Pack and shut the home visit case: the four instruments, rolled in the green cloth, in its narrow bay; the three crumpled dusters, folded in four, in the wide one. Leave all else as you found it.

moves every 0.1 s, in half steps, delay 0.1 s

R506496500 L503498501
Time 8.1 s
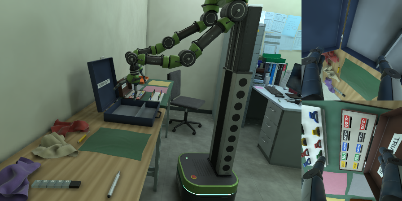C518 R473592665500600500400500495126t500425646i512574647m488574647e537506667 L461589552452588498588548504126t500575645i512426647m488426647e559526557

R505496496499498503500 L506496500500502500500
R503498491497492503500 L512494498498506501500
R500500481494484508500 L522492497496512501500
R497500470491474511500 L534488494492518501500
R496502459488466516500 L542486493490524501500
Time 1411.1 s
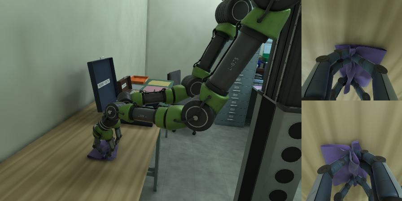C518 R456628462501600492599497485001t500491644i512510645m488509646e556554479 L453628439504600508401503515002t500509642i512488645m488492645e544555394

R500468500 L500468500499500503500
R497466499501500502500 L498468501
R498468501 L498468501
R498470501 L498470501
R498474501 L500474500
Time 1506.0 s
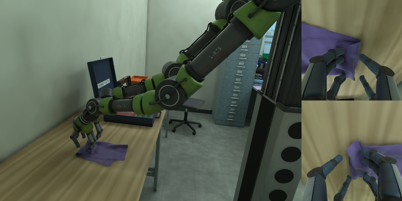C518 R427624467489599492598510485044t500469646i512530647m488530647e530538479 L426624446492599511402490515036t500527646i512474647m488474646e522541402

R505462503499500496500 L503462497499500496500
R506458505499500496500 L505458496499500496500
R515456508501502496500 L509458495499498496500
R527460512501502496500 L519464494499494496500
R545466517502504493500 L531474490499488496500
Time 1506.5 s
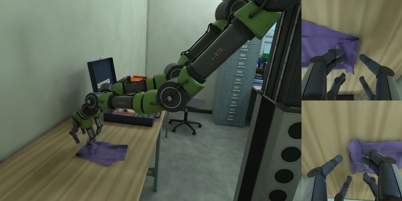C518 R427617468491599491598508485044t500469646i512530647m488530647e533540480 L426617445494599511401492515036t500527646i512474647m488474646e524543401

R560472525502506493500 L542480487498484494500
R570476530502508493500 L550486484498480494500
R577480532502508493500 L553490483498480494500
R578482534502508493500 L555492482499478496500
R580482533502508493500 L554492485499478496500
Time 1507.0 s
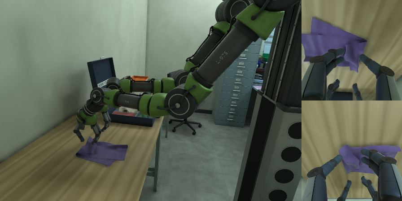C518 R438611473495600493598504481044t500469646i512530647m488530647e545548482 L434614443496600509400496504036t500527646i512474647m488474646e531548399

R577484532504508492500 L552494486499476496500
R575486531505508494500 L551496488499474496500
R567490527503508495500 L549498491499468496500
R563494526503508497500 L545500496499462498500
R556496524501508497500 L544502499499458498500
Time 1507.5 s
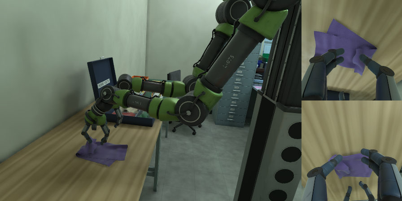C518 R455608480498600495597501475044t500469646i512530647m488530647e560556484 L445613440497600508401498484036t500527646i512474647m488474646e541553397

R553498523503508497500 L540504502499456498500
R551498522501508497500 L540506502499456498500
R550500520504508499500 L540506502499454498500
R550498520502508499500 L538504501499454498500
R550498520504508499500 L540504502499454498500
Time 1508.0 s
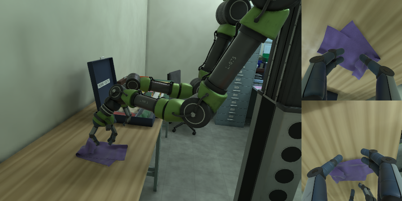C518 R464608484499600496595500470044t500469646i512530647m488530647e568558485 L452614440496600507409499458036t500527646i512474647m488474646e544554397

R553498521502508499500 L540504502499454498500
R552500519502508499500 L540504502499456498500
R552500519502508499500 L539504502499456498500
R550500520504508499500 L539506502499456498500
R551498522504508499500 L539506502499454498500
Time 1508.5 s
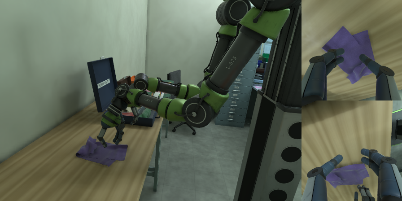C518 R474608488499600498593500464044t500469646i512530647m488530647e577560486 L460615441495600506427500431036t500527646i512474647m488474646e546554399

R548498520504508499500 L539508502499454498500
R548498518501508497500 L537510503499454498500
R545498517501508497500 L535516504499454498500
R543498518500508500500 L533520506499454498500
R541500518500508500500 L532524507500456500500
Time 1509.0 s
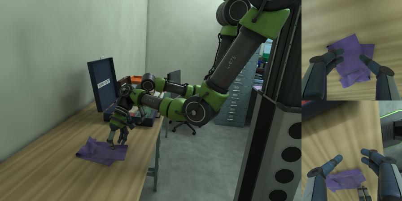C518 R484608492500600500591500459044t500469646i512530647m488530647e586561486 L467617441494600504453500412036t500527646i512474647m488474646e546554401

R536500516500506500500 L530524507500458500500
R531500513502506499500 L525524507500464500500
R524498509 L520518504502472499500
R518498505 L513512502502480499500
R511498503500502500500 L509506501
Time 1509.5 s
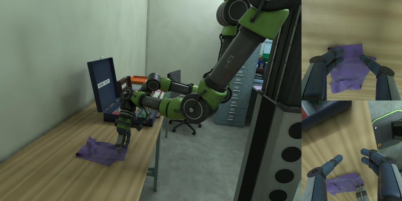C518 R491608496500600500589500455044t500469646i512530647m488530647e592561486 L473622443493600502479500402036t500527646i512474647m488474646e545553403

hold
hold
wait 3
R501500497
R499500496
hold
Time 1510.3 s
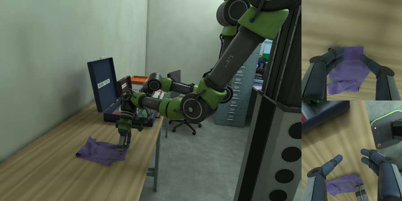C518 R492608496500600500589500454044t500469646i512530647m488530647e593561486 L474623443494600502484501401036t500527646i512474647m488474646e545553404

hold
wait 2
L501502497
L502506499
L502512499
L502516499
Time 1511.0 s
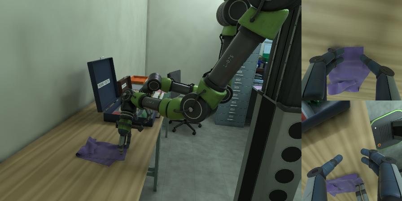C518 R492608496500600500589500454044t500469646i512530647m488530647e593561486 L474623443494600502484501401036t500527646i512474647m488474646e545553404

L502520499
L502522499
L502518499
L504514499
hold
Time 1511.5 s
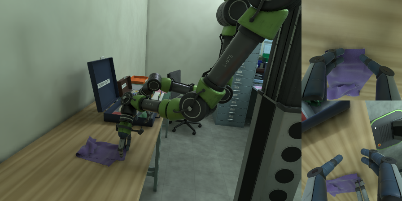C518 R491608496500600500589500454044t500469646i512530647m488530647e593561486 L474627443494600502484501401036t500527646i512474647m488474646e544552404

hold
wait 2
L501500497
L501502497
L499506498
L500506500
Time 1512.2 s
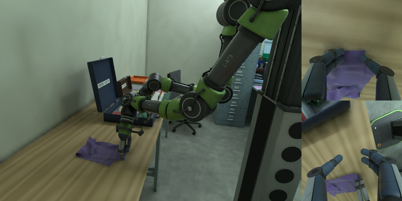C518 R492608496500600500589500454044t500469646i512530647m488530647e593561486 L474628443494600502484501401036t500527646i512474647m488474646e544552404

L500506500
L502506499
L502506499
L502506499
hold
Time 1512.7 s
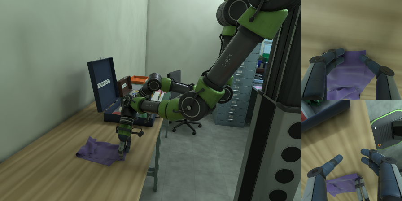C518 R492608496500600500589500454044t500469646i512530647m488530647e593561486 L474630443493600502484501401036t500527646i512474647m488474646e544552405

hold
hold
Li500499500
L501504497
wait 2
Lt500496500i500504500m500503500
Lt500495500i500505500m500504500
hold
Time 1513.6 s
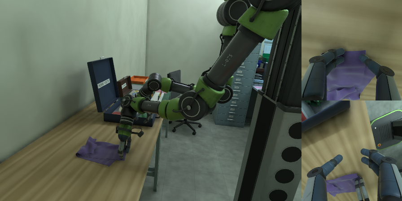C518 R492608496500600500589500454044t500469646i512530647m488530647e593561486 L474630443493600502484501401032t500525645i512476647m488476646e543552405

Lt500495500i500505500m500504500
Lt500495500i500505500m500504500
Li500505500m500504500
Lt500496500i500505500m500504500
Lt500496500i500505500m500504500
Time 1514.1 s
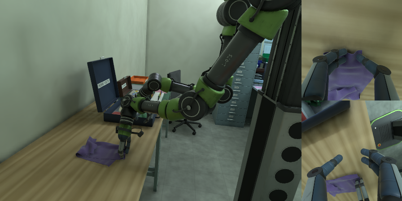C518 R492608496500600500589500454044t500469646i512530647m488530647e593561486 L473630443493600502484501401021t500519645i512481647m488480646e543552405

L503506497t500496500i500505500m500504500
Lt500496500i500505500m500504500
L503504497t500496500i500505500m500504500
Lt500496500i500505500m500504500
Lt500496500i500505500m500505500
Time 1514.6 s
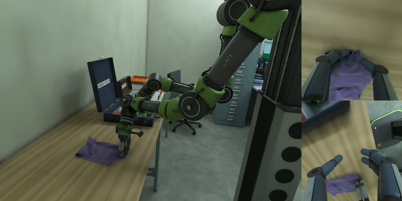C518 R492608496500600500589500454044t500469646i512530647m488530647e593561486 L474630444493600502484501401011t500514645i512486647m488485647e543552405

L503506497t500496500i500505500m500505500
Lt500496500i500505500m500506500
Lt500501500i500505500m500502499
L503504497t500501500i500505500
Li500505500m500501499
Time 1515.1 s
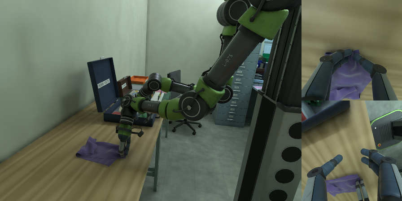C518 R492608496500600500589500454044t500469646i512530647m488530647e593561486 L474630443493600502484501401006t500513646i512493647m488485647e543552405

Li500505500
L503506497i500505500
Lt500494498i500505498m500506498
L503504495t500482492i500513493m500515494
L503504495t500472484i500520487m500523489
Lt500471483i500521487m500525488
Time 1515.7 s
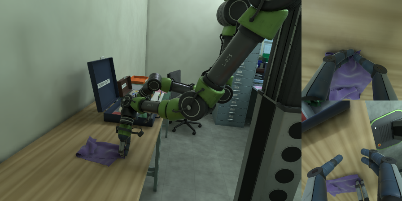C518 R492608496500600500589500454044t500469646i512530647m488530647e593561486 L474630444493600502484501401002t500512645i512498646m488486647e543552405

L503504497
Lt500479487m500517492
hold
L502504499
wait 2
L501504497
hold
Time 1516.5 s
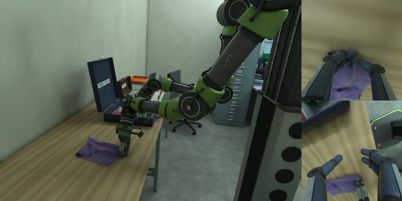C518 R492608496500600500589500454044t500469646i512530647m488530647e593561486 L474630443494600502484501401000t500505642i512499645m488493644e543552405

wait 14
L501500497
hold
L501496497
L501490496500502500500
L499484496
L499478496500504500500
L499476496498504501500
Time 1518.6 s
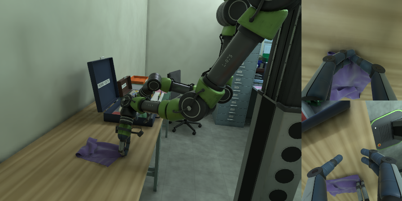C518 R491608496500600500589500454044t500469646i512530647m488530647e593561486 L473629443494600502483501401000t500505642i512499645m488493644e544552404

L499476496498506501500
L496478495
L494482494500506500500
L487486493500508500500
L482490491500512500500
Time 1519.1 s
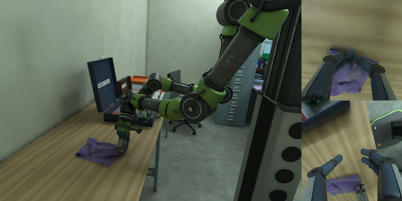C518 R492608496500600500589500454044t500469646i512530647m488530647e593561486 L472625442494600502479501402000t500505642i512499645m488493644e544552404

L478492490500512500500
L477496488500514500500
L475496489500514500500
L475498489500516500500
L475498489500514500500
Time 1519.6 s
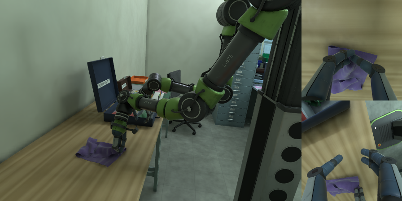C518 R491608496500600500589500454044t500469646i512530647m488530647e593561486 L468624441494600502470501404000t500505642i512499645m488493644e543552403

L475498489500514500500
L474498489500514500500
L474496489500514500500
L476498491500514500500
L480498490500514500500
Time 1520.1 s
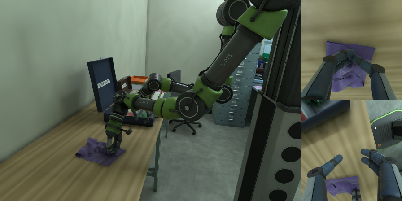C518 R491608496500600500589500454044t500469646i512530647m488530647e593561486 L462623439495600503461501408000t500505642i512499645m488493644e541551403

L487500492500512500500
L495500491500510500500
L504502492
L510504493500506500500
L515506493
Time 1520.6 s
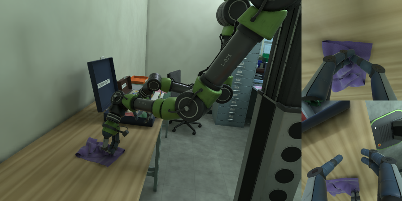C518 R491608496500600500589500454044t500469646i512530647m488530647e593561486 L460624437496600503454501411000t500505642i512499645m488493644e540551402

L515506495500504500500
L515504495
L513504496500502500500
L511502496500502500500
L510502497
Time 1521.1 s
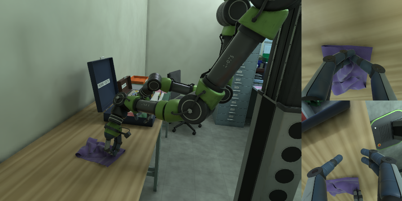C518 R492608496500600500589500454044t500469646i512530647m488530647e593561486 L463625436496600503453501412000t500505642i512499645m488493644e542553401

hold
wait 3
L501500497
L501502497
L501504497500498500500
L502506499500496500500
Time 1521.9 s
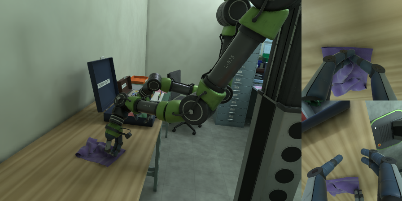C518 R491608496500600500589500454044t500469646i512530647m488530647e593561486 L463625436496600503452501412000t500505642i512499645m488493644e543553400

L504508499500494500500
L504510499500492500500
L504510499500492500500
L504508499
L504508499500494500500
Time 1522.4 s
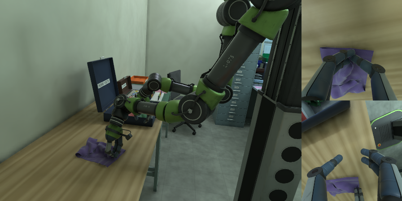C518 R491608496500600500589500454044t500469646i512530647m488530647e593561486 L464627436496600503456501410000t500505642i512499645m488493644e542553401

L504506499
hold
hold
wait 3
L501502497
hold
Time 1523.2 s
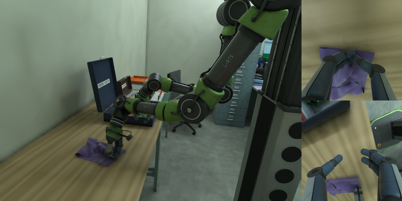C518 R492608496500600500589500454044t500469646i512530647m488530647e593561486 L464628436496600503458501409000t500504642i512499645m488493644e542552401

hold
L502502499
L502502499
L502504499
hold
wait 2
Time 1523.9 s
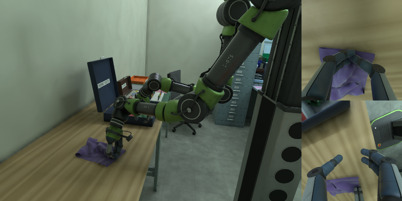C518 R492608496500600500589500454044t500469646i512530647m488530647e593561486 L464629436496600503458501409000t500504641i512499645m488493644e542552401

hold
hold
Lt500500502
Lt500521504
hold
Lt500520503
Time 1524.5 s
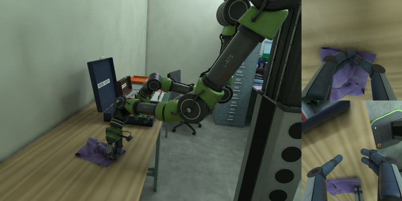C518 R492608496500600500589500454044t500469646i512530647m488530647e593561486 L464629436496600503458501409000t500508643i512502644m488495644e542552401

Lt500513501
hold
hold
hold
hold
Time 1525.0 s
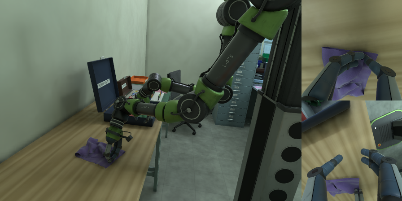C518 R492608496500600500589500454044t500469646i512530647m488530647e593561486 L464629436496600503458501409000t500532646i512519633m488510636e542552401

Lt500511500
Lt500522500
hold
hold
hold
hold
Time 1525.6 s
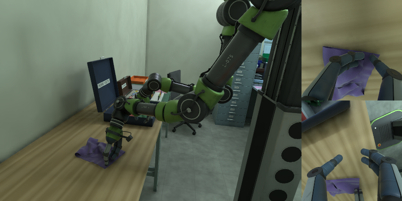C518 R492608496500600500589500454044t500469646i512530647m488530647e593561486 L464629436496600503458501409021t500553646i512519633m488510636e542552401

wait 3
L502498499
L502496499
L502490499
L502486499
L503482501
L503480501
L503480501
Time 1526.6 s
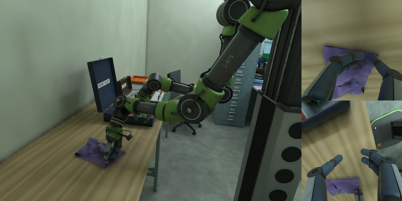C518 R491608496500600500589500454044t500469646i512530647m488530647e593561486 L464628436496600503458501409022t500553646i512519633m488510636e542552401

hold
hold
hold
Lt500491500i500494503m500493503
L501496497t500486500i500455514m500459511
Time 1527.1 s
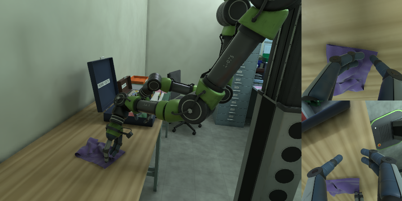C518 R492608496500600500589500454044t500469646i512530647m488530647e593561486 L464625436496600503458501409022t500553646i512519633m488510636e543553401

L503494495i500448513
L503492495500502500500
L502490493i500472501m500479501
L502490493i500487500m500488500
L502488493500502500500
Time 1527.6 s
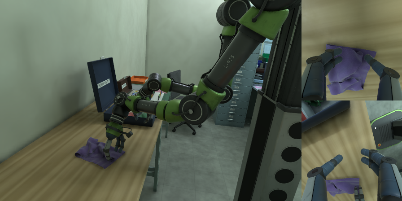C518 R492608496500600500589500454044t500469646i512530647m488530647e593561486 L464624436496600503457501410055t500540646i512466647m488468647e543553400

L504488492
L503488491500502500500
L503488491501502502500
L503488491
L504488492500502500500
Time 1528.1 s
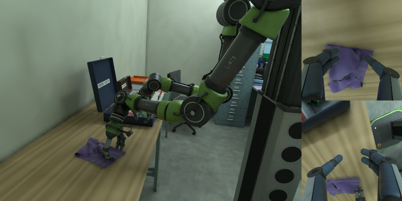C518 R491608496500600500589500454044t500469646i512530647m488530647e593561486 L464622434496600503456501410060t500540646i512462647m488462647e544554399

L502488493502502499500
L502490493
L503492495500502500500
hold
L501496497
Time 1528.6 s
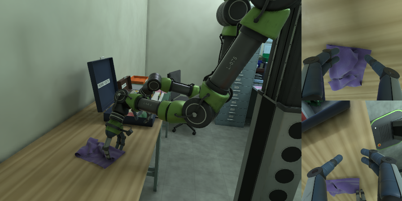C518 R491608496500600500589500454044t500469646i512530647m488530647e593561486 L464620433496600503455501411060t500540646i512462647m488462647e545554398

L501498497
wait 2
L501498497500504500500t500496500i500504500m500504500
L499498496500508500500t500495500i500505500m500505500
L496496495500518500500t500495500i500505500m500505500
L491496492500526500500t500495500i500505500m500505500
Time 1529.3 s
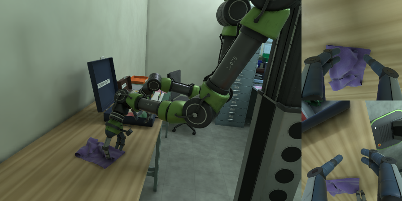C518 R491608496500600500589500454044t500469646i512530647m488530647e593561486 L464620433496600503453501412053t500536646i512465647m488465647e546554398

L489494491500534500500t500494500i500505500m500505500
L486494490499540498500t500492498i500506499m500506499
L484492490499542498500t500497500i500503500m500503500
L484492488499544498500t500491498i500507499m500507499
L484492488500544500500t500501500i500500501m500500501
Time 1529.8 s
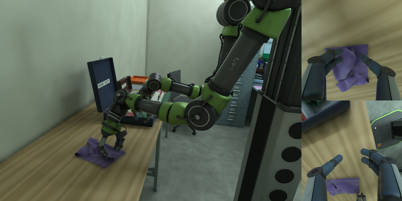C518 R492608496500600500589500454044t500469646i512530647m488530647e593561486 L462619431498600503432501426040t500529645i512472646m488472646e547555396

L484494488500544500500t500502500i500499500m500499500
L486494488500544500500
L484492488497544499500
L484494490497544499500
L485496492498546501500
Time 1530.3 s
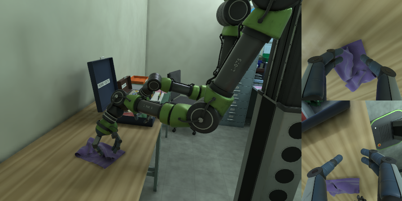C518 R492608496500600500589500454044t500469646i512530647m488530647e593561486 L458618429500600503413502451041t500530645i512472647m488471646e548556393

L487500492500544500500
L487504493500544500500
L489506493500544500500
L490508495500544500500
L490510495500544500500
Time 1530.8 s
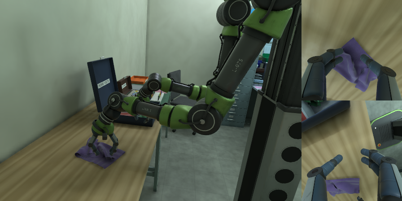C518 R491608496500600500589500454044t500469646i512530647m488530647e593561486 L455619427502600502402502480041t500530645i512471647m488471646e548557391

L489510497500544500500
L489510497498544501500
L489510497498544501500
L492512496498542501500
L492514496500536500500
